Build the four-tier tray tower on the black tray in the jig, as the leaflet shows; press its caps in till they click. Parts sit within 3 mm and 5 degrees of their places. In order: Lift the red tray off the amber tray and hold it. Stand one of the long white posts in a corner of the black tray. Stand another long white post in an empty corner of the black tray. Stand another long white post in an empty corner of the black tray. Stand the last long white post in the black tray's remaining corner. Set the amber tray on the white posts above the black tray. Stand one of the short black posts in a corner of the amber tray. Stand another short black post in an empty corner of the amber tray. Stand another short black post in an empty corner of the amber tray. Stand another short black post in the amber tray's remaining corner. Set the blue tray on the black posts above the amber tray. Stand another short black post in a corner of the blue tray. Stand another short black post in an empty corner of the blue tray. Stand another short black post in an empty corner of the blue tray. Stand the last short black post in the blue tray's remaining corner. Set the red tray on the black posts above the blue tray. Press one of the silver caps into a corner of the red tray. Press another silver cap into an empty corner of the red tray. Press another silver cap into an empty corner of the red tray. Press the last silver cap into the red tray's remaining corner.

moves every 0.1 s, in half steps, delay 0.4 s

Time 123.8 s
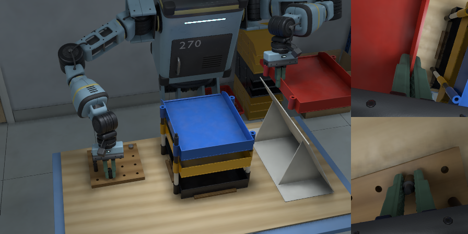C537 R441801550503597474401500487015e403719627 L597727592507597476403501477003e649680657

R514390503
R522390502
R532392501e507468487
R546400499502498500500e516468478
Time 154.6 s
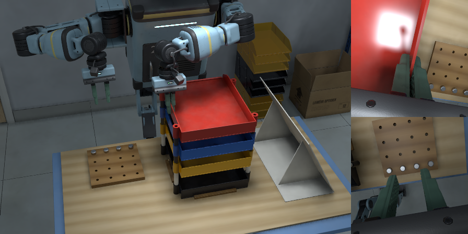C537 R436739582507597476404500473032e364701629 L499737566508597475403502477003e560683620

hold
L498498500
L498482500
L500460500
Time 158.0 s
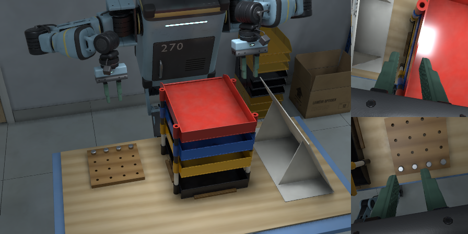C537 R450739585507597476404500474032e379701633 L569706576508597476403503476030e620671642

B501528500
B500524500
B500519499
B500513499
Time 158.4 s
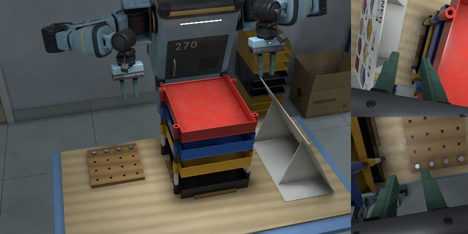C537 R464739589507597476404500474032e394701636 L584706580508597476403502477030e635671645

B500507500
hold
hold
hold
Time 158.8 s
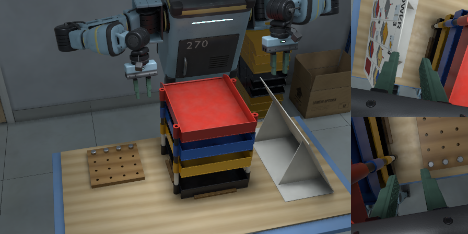C537 R473739591507597475403500474032e401701638 L593706582508597476403502477030e642671647

hold
hold
hold
hold
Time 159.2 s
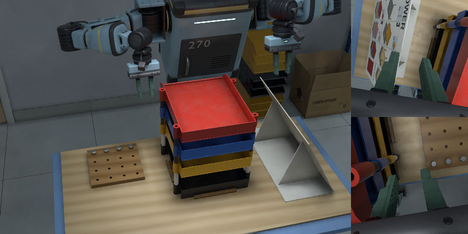C537 R475739591507597476403500474032e403701638 L594706582508597476403502477030e644671647

hold
R492518501500500500505
R482538502
R472568503500506500500
R464588504500510500500
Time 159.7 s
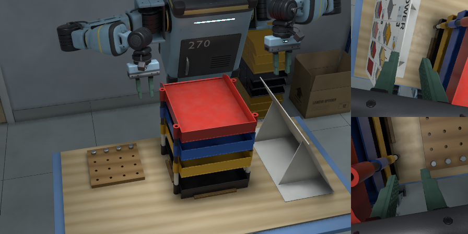C537 R475739591507597476403500474032e403701638 L594706582508597476403502477030e644671647

R458600504500510500500
R460600504498510500500
R462602504498510500500
R466602503500510500500
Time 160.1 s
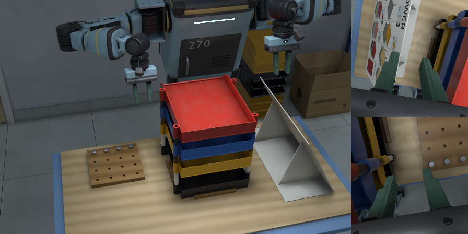C537 R471747591506597475403500475037e400703642 L594706582508597476403502477030e644671647

R470604503
R476600502500504498500
R486580501
R494554501
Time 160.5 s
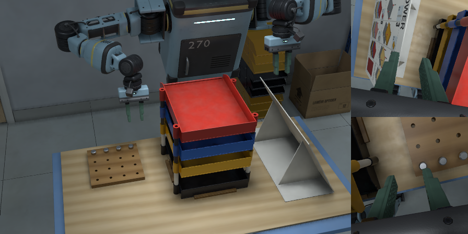C537 R462770592504597475401500483037e397706650 L594706582508597476403502477030e644671647

R498526500
hold
hold
hold
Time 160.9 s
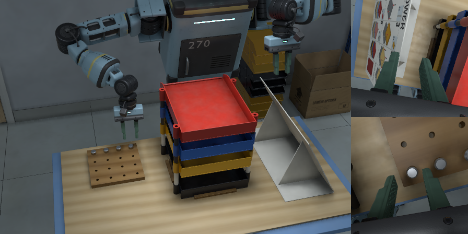C537 R457791593504597475401500487037e397710650 L594706582508597476403502477030e644671647

hold
R500516498
R500532498498500502500
R500536500
R500528502500500500500
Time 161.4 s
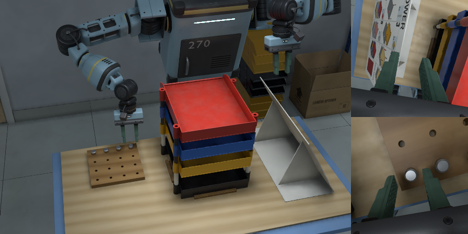C537 R457795593504597475401500487037e398711649 L594706582508597476403502477030e644671647

R500514500
hold
hold
R500500500500500500463
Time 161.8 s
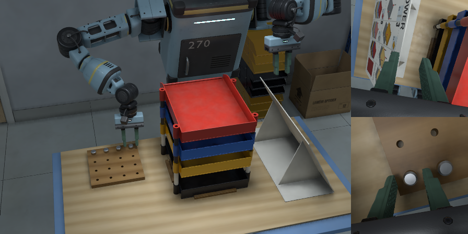C537 R457801593503597474401499487037e399713647 L594706582508597476403502477030e644671647

hold
hold
hold
R500496500
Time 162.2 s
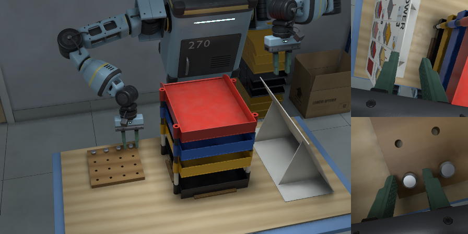C537 R457802593503597474401500487036e399713647 L594706582508597476403502477030e644671647

R500480500
R500458500
R504428498
R507404493
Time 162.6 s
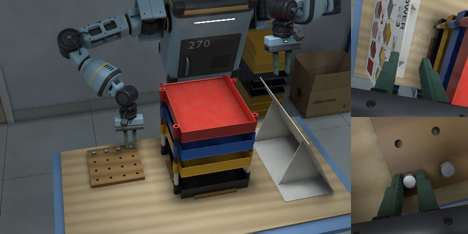C537 R457802593503597474401500487019e399713647 L594706582508597476403502477030e644671647

R511394485
R516396478
R525400469500498500500
R530404461e516488460
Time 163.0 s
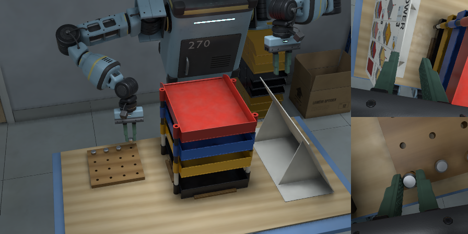C537 R458787592503596474401500487019e397709650 L594706582508597476403502477030e644671647

R537408452500496502500
R545412443500494502500
R550424439502494500500
R554432432500494500500
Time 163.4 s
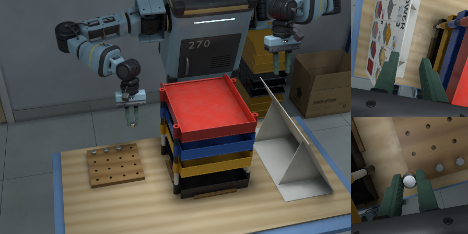C537 R462767587504596474401500486019e398707649 L594706582508597476403502477030e644671647

R557438426498496500500
R559442424500496500500
R559444424500494500500
R559446426498494500500e572472438
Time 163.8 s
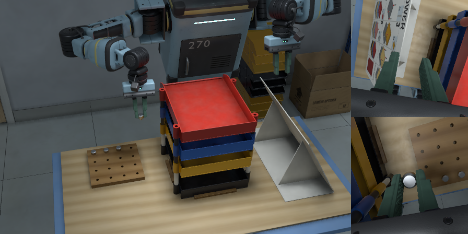C537 R473747572504597475402500481019e408704630 L594706582508597476403503477030e644671647

R561446426498494500500
R561446424498494500500
R561452424498494498500
R557458428498496498500
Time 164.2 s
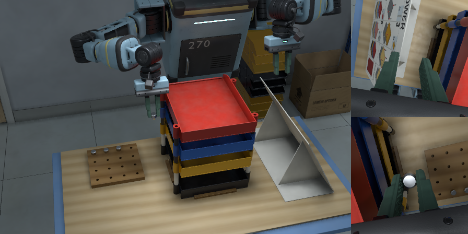C537 R485736558505597476402500478019e419702618 L594706582508597476403503477030e644671647

R541478446498498500500
R523496468
R509502485
hold
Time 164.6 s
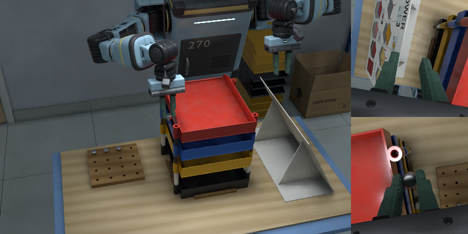C537 R498725541507597476404501474019e437695606 L594706582508597476403503477030e644671647

hold
hold
R498510498
R498516498
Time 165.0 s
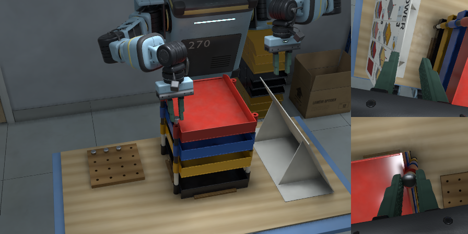C537 R503723535507597475404500473019e447693602 L594706582508597476403502477030e644671647

R498518500
R500518500
R500518500
R500518500
R500518500
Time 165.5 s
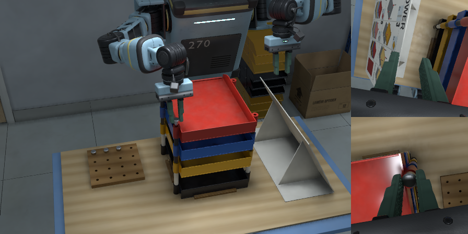C537 R503725535507597475404500473019e447694602 L594706582508597476403502477030e644671647

R500520500
R500516500
R500508498
R500500498
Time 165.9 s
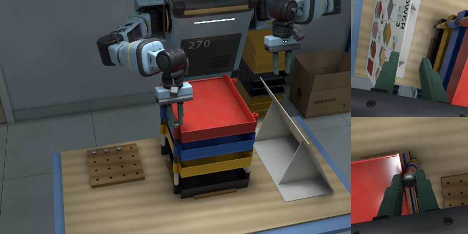C537 R502728535507596475404500473019e446695603 L594706582508597476403502477030e644671647

R500494500
hold
R500494500
hold
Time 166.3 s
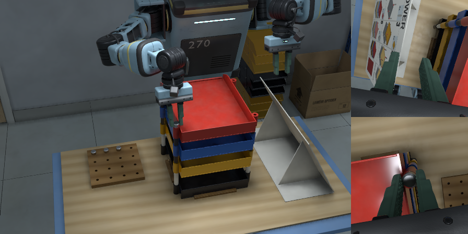C537 R503728535507596475404500473019e446696602 L594707582508597476403502477030e644671647

hold
R500502500
R500506500
R500508500
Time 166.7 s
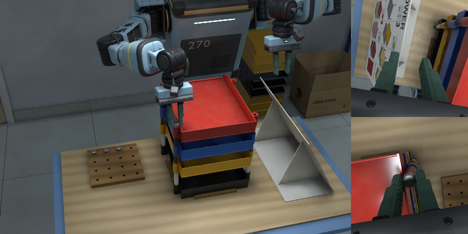C537 R502728535507597475404500473019e446695602 L594706582508597476403502477030e644671647

R500506500500500500518
hold
hold
R500500500
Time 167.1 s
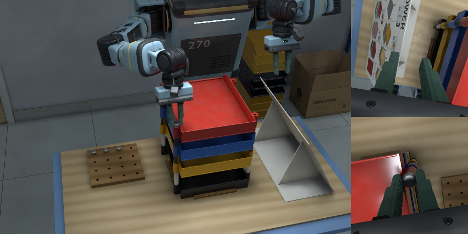C537 R503728535507597475404500473019e446695602 L594706582508597476403502477030e644671647

R500496502
R498480502
R493470507
R476482522
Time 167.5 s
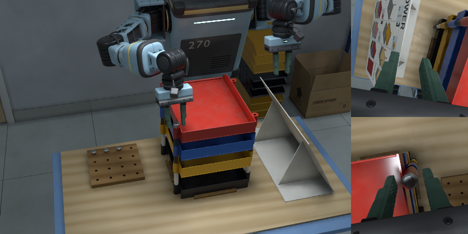C537 R502729535507597475404500473037e446696602 L594706582508597476403502477030e644671647

R458506538500502500500
R445536550502504500500
R441560556502504500500
R441572556500504500500
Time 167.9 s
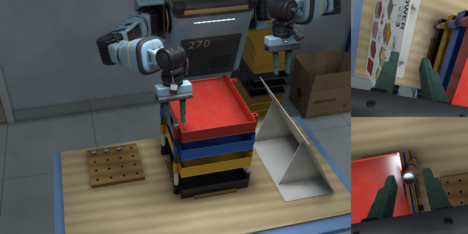C537 R502725536507597475404500473037e446694603 L594706582508597476403502477030e644671647

R443574556500504500500
R443574554502504500500
R443574554502504500500
R441574556502504500500
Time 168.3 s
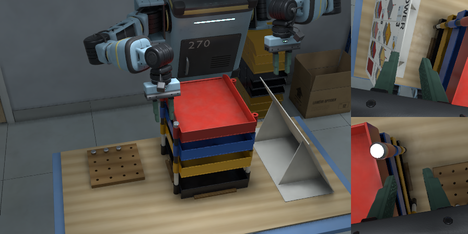C537 R489734547506597475403500476037e427701612 L594706582508597476403502477030e644671647

R441574556500504500500
R443572554500504500500
R443572554502504500500
R443572554502504500500
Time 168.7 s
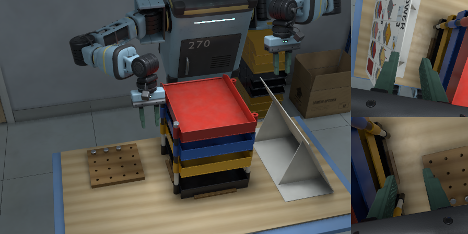C537 R478748558506597475402500478037e416705621 L594706582508597476403502477030e644671647

R443572556500504500500
R443574556500504500500
R443574554500504500500
R445574552500504500500
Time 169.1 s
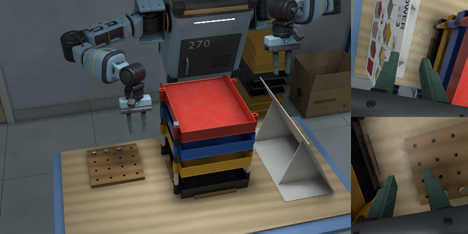C537 R464766571505597475402500482037e403709639 L594706582508597476403502477030e644671647

R448572547500504500500
R465560534
R480544518
R493522509
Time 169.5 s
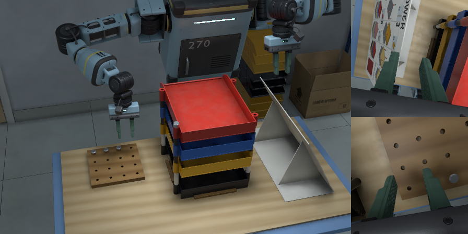C537 R451783584504597474401500485037e396708652 L594706582508597476403502477030e644671647

R498506502
hold
hold
R500518500
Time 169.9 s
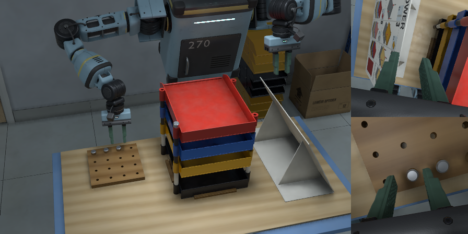C537 R445794590503597474401500486037e395707655 L594706582508597476403502477030e644671647

R500534500
R500536500500502500500
R500528500
R502516500
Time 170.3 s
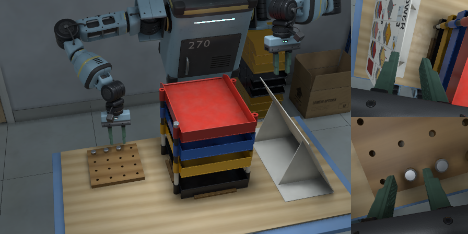C537 R445795590503597474401500486037e395707655 L594706582508597476403502477030e644671647

hold
hold
R498500500500500500463
hold
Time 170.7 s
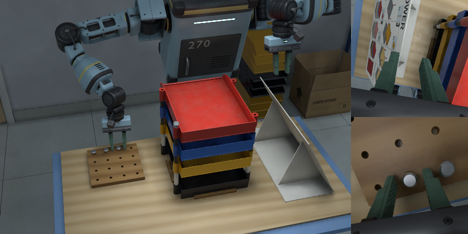C537 R445802590503597474401500487037e396710653 L594706582508597476403502477030e644671647

hold
hold
R500496500
R500480500
R502458500
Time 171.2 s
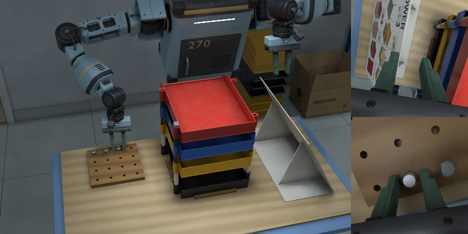C537 R445802590503597474401500487023e396710653 L594706582508597476403502477030e644671647

R502428500
R504404498
R504392498
R508392497
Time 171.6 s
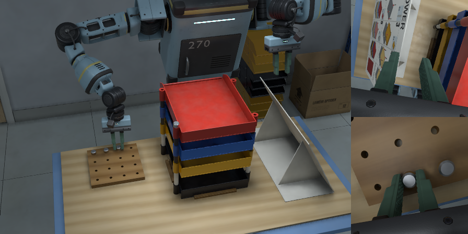C537 R445800590503597474401500487019e396709653 L594706582508597476403502477030e644671647

R512392497
R516392494
R520394494
R525396491
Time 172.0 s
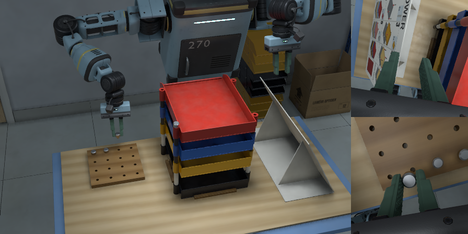C537 R445781590503597474401500487019e394704659 L594706582508597476403502477030e644671647

R533398489500498500500
R541400486500496500500
R552408481502492500500e527494425
R564418477502490500500
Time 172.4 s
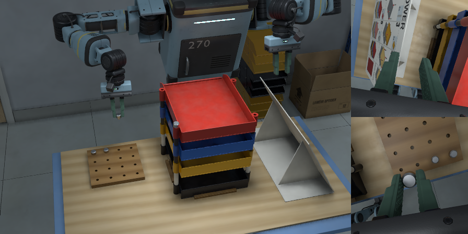C537 R449754589503597474401500487019e394702658 L594706582508597476403502477030e644671647

R582424472500488500500
R594444471500488502500
R599470468500488500500
R603486466498488500500
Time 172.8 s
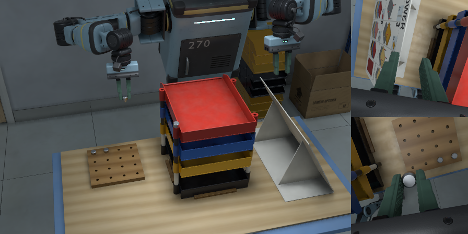C537 R459734585505597475401501483019e400701644 L594706582508597476403503477030e644671647

R603494466498488500500
R605496467500488500500e579488430
R605496467500488498500e580484440
R607496467500488498500
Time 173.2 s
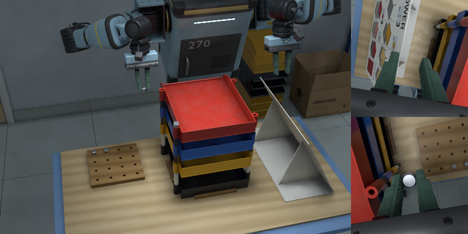C537 R477723580506597476403500475019e410699628 L594706582508597476403503477030e644671647

R605496465498488498500
R605496465498488500500
R605496467500488500500
R605496467500488498500
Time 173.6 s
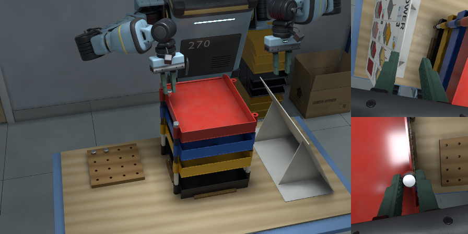C537 R500722572508597477406500466019e428696612 L594706582508597476403503477030e644671647

R605496465498488498500
R605496465498488498500
R605498467498488500500
R605498465498486500500
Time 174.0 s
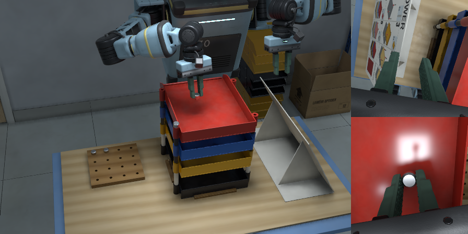C537 R523721565510597478409500458019e449694602 L594706582508597476403503477030e644671647

R605500465498486498500
R597506468500490498500
R572512475498494498500
R543516484
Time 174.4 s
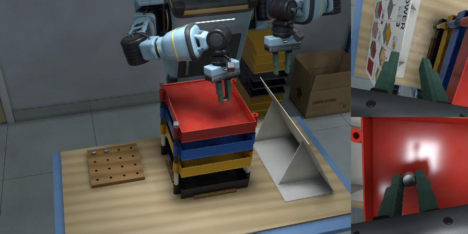C537 R546721558513597479413500450019e471692598 L594706582508597476403503477030e644671647

R517510490
R504504498500500500500
hold
hold
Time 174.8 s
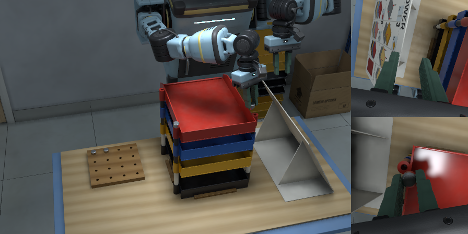C537 R567722552514597480418500443019e494690600 L594706582508597476403502477030e644671647

R498508500
R498514502
R498518500
R500518500
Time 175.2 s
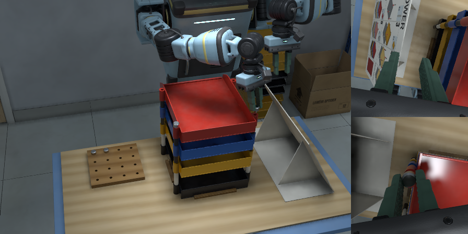C537 R569723551515597479418500443019e497690601 L594706582508597476403502477030e644671647

R500518500
R500518500
R500518500
R500518500
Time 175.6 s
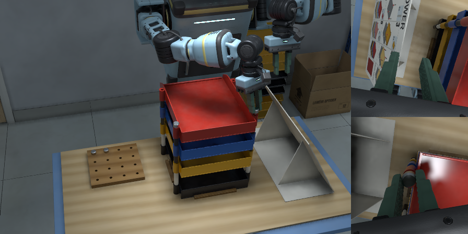C537 R569726551515597479418500443019e496692601 L594706582508597476403502477030e644671647

R500514500502500500500
R500506500
R500498498
R500492500
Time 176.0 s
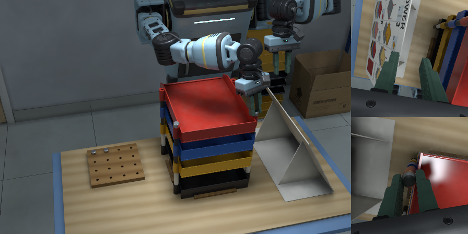C537 R569729551515596478418500443019e495693600 L594706582508597476403502477030e644671647

R500490500
hold
hold
hold
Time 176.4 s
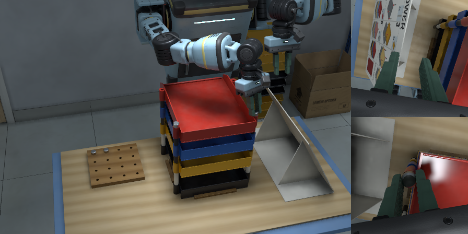C537 R569729551515597479418500443019e495693600 L594707582508597476403502477030e644671647

hold
R500504502
R500508502
R500508500
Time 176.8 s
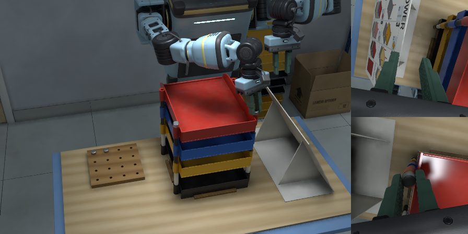C537 R569727551515597479418501443019e495693600 L594706582508597476403502477030e644671647

R500504500500500500518
hold
hold
hold
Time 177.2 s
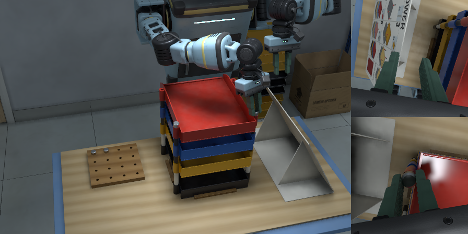C537 R569729551515597479418501443019e495693600 L594706582508597476403502477030e644671647

R500498500
R498482500
R492464503
R465448510
R434446519500502500500
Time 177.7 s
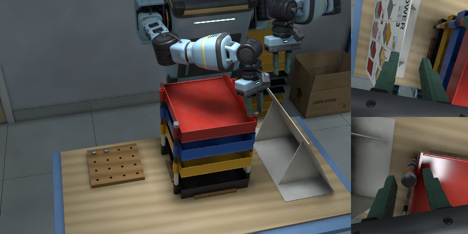C537 R569729551515597479418501443037e495693600 L594706582508597476403502477030e644671647

R410460523500508500500
R398482524500514500500
R394498527502514500500
R394506529502512502500
